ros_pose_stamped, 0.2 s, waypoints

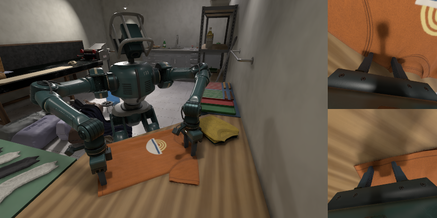R 538 -274 814, 0 0 -100, -100 5 0, 51. L 556 106 814, 1 1 -100, -100 5 -1, 51. Base. Camera 1012 -235 1300, -81 38 -44, 42 91 -1
right_pose: {position: {x: 0.5381, y: -0.2735, z: 0.8144}, orientation: {x: -0.689, y: 0.725, z: -0.003, w: 0.000}}
right_gripper: {position: 0.0512}
left_pose: {position: {x: 0.5562, y: 0.1059, z: 0.8145}, orientation: {x: -0.690, y: 0.724, z: -0.002, w: 0.007}}
left_gripper: {position: 0.0515}
base: {forward: 0.0000, left: 0.0000, turn_left: 0.000}

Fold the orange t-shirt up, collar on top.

right_pose: {position: {x: 0.5382, y: -0.2735, z: 0.8103}, orientation: {x: -0.689, y: 0.725, z: -0.003, w: 0.000}}
right_gripper: {position: 0.0442}
left_pose: {position: {x: 0.5561, y: 0.1058, z: 0.8102}, orientation: {x: -0.690, y: 0.724, z: -0.001, w: 0.008}}
left_gripper: {position: 0.0430}
base: {forward: 0.0004, left: -0.0001, turn_left: 0.000}
